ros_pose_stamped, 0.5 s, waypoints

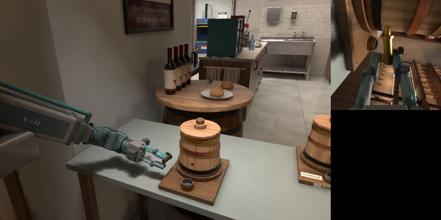R 399 -425 86, 0 -99 -16, 17 -16 97, 24. Base. Camera -225 -755 557, 84 42 -36, 44 -90 -2
pose: {position: {x: 0.3991, y: -0.4247, z: 0.0865}, orientation: {x: 0.759, y: 0.064, z: -0.055, w: 0.646}}
gripper: {position: 0.0244}
base: {forward: 0.0000, left: 0.0000, turn_left: 0.000}

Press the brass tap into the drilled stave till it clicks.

pose: {position: {x: 0.3647, y: -0.5148, z: 0.0815}, orientation: {x: 0.707, y: 0.025, z: -0.028, w: 0.706}}
gripper: {position: 0.0001}
base: {forward: 0.0000, left: -0.0001, turn_left: 0.000}
